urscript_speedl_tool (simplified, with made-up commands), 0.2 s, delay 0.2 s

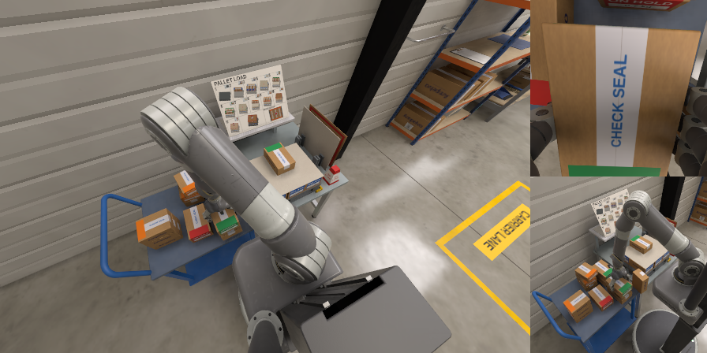R -219 865 362, 0 100 -1, 88 0 48, 109, tips 0 -69 176, 30 63 179, 0 63 178, -30 63 178. Base. Camera 1003, 0 82 57, 100 0 0

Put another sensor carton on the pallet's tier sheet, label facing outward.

speedl(in_tool([0.001, 0.004, -0.161, 0.00, 0.00, -0.07]), a=5)
rq_move(97)
set_thumb([0.000, 0.000, 0.000])
set_index([0.000, 0.000, 0.000])
set_middle([0.000, 0.000, 0.000])
set_ring([0.000, 0.000, 0.000])
set_base([0.000, 0.000, 0.00])
